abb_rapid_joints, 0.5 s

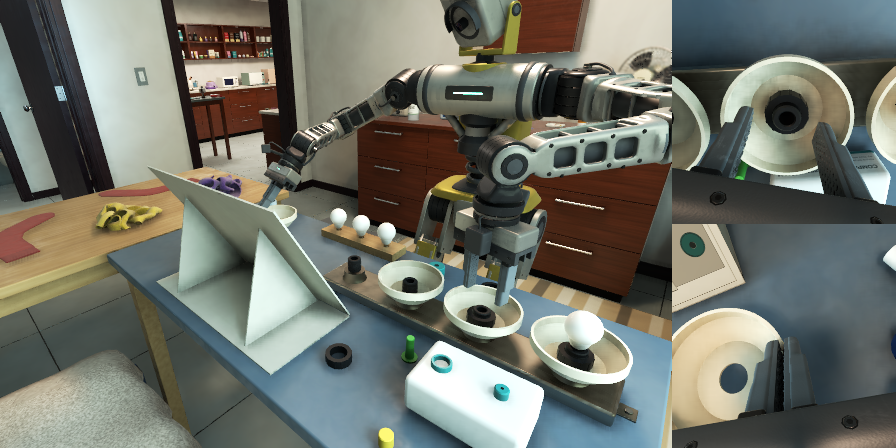R joints -19 64 7 120 -145 55 41, 440 -416 85, 68 -12 -72, -16 -99 1, 3. L joints 86 48 -94 94 -93 83 -149, 477 236 107, 0 0 -100, 26 96 0, 51. Torso joints 416. Base. Camera 999 422 450, -65 -65 -40, -69 72 -4
T_ROB_R: MoveAbsJ [-19.1,64.1,7.0,119.7,-145.4,55.4,41.3], vmax, fine, tool0;
T_ROB_R: g_MoveTo 3.0;
T_ROB_L: MoveAbsJ [85.9,47.6,-94.2,93.5,-93.3,82.9,-149.1], vmax, fine, tool0;
T_ROB_L: g_MoveTo 51.0;
Set_torso [415.7];
Set_base [0.0,0.0,0.0];

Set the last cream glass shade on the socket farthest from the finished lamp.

T_ROB_R: MoveAbsJ [8.2,55.5,-16.3,125.5,-148.3,69.2,38.3], vmax, fine, tool0;
T_ROB_R: g_MoveTo 0.0;
T_ROB_L: MoveAbsJ [85.0,52.9,-92.5,109.0,-95.0,84.8,-90.9], vmax, fine, tool0;
T_ROB_L: g_MoveTo 55.5;
